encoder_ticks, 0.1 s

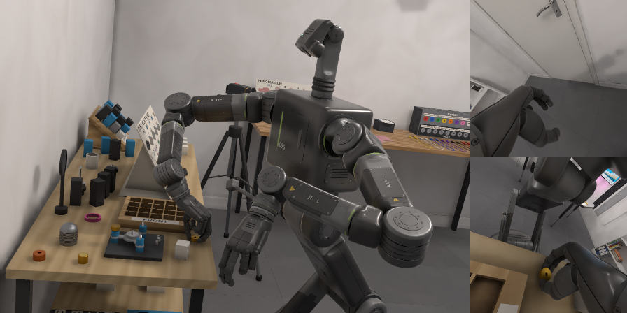R joints 79 35 -112 102 115 -59 -93, 291 -98 16, 0 0 -100, -82 57 0, 19, tips 15 27 124, 24 61 125, 7 60 125, -10 40 60, -21 40 54. L joints 33 69 -46 137 32 -98 92, 358 323 133, 0 0 -100, -81 -59 0, 45, tips 15 -17 124, 24 -77 126, 7 -76 126, -10 -40 66, -22 -39 60. Torso joints 332. Base. Camera 832 1214 690, -42 -87 -27, -91 40 14
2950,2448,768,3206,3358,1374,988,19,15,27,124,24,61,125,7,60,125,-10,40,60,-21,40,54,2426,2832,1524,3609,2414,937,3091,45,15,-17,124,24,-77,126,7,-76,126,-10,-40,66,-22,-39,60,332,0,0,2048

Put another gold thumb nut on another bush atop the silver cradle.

2950,2448,768,3206,3358,1374,988,4,16,39,121,23,54,123,5,55,123,-10,41,57,-21,40,52,2426,2832,1524,3609,2415,937,3091,45,15,-17,124,24,-76,125,7,-76,125,-10,-41,66,-21,-39,60,332,0,0,2048
